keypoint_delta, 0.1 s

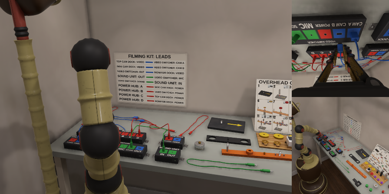R -201 602 1165, 13 86 50, -96 -1 28, 20. Base. Camera 1489, -1 33 94, 100 4 0

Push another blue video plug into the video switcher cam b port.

R497495492493503498506503495 B500500500
